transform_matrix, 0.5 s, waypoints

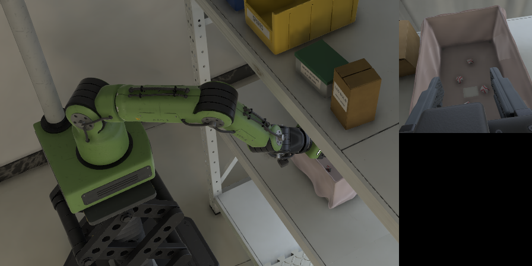R 593 -220 143, 83 2 -56, 4 -100 3, 68. Camera -140 -1116 1522, 24 61 -76, 89 -45 -8
matrix: 0.557 0.041 0.829 0.593 0.049 -0.999 0.016 -0.220 0.829 0.032 -0.559 0.143; gripper: 0.068

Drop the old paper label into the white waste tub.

matrix: 0.569 0.041 0.821 0.511 0.050 -0.999 0.015 -0.216 0.821 0.032 -0.570 0.179; gripper: 0.076
